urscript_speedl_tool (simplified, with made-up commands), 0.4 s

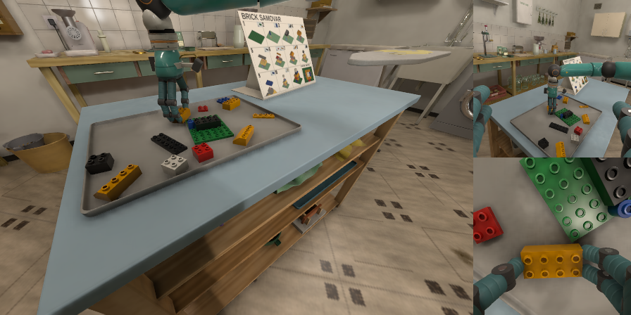R -161 173 439, 0 100 1, -12 1 -99, 58, tips 0 -38 146, 12 38 147, -12 37 147. L -319 -155 -21, 29 7 95, 96 -4 -29, 126, tips 0 75 145, 12 -74 147, -12 -74 147. Base. Head -46 38. Camera 980, 0 61 79, 100 0 0

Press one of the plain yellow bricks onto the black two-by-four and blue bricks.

right: speedl(in_tool([0.036, 0.030, -0.085, -0.02, 0.00, -0.24]), a=5)
right: rq_move(168)
right: set_thumb([0.000, 0.003, -0.003])
right: set_index([0.000, -0.006, -0.003])
right: set_middle([0.000, -0.006, -0.003])
left: speedl(in_tool([0.000, 0.000, 0.000, 0.00, 0.00, 0.00]), a=5)
left: rq_move(0)
left: set_thumb([0.000, 0.000, 0.000])
left: set_index([0.000, 0.000, 0.000])
left: set_middle([0.000, 0.000, 0.000])
set_base([0.000, 0.000, 0.000])
set_head([0.00, 0.00])
